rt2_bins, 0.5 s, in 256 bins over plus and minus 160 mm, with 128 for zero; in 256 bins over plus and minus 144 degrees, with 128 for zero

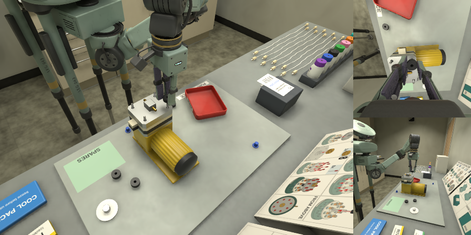R 621 -142 203, 0 0 -100, 95 -32 0, 23. Base. Camera 879 -473 574, -38 56 -74, 81 58 2

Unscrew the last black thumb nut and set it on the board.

0 174 154 121 128 128 132 222 128 128 128
